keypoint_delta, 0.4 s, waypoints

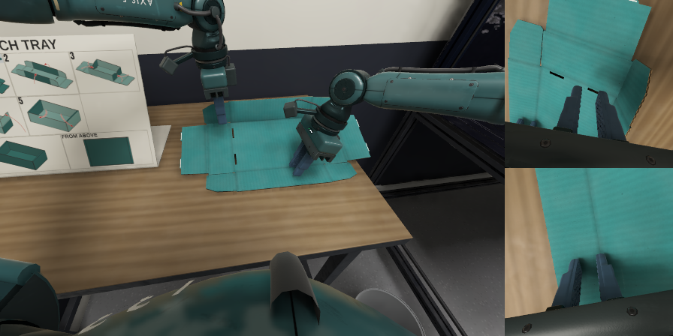R 110 360 356, -34 94 -5, -17 -1 99, 20. L -75 267 441, 5 100 1, -16 0 99, 20. Base. Head 8 46. Camera 1177, 0 71 70, 100 0 0

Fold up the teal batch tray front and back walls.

R499496501501500503503500494 L500501501500500500500500500 B500500500
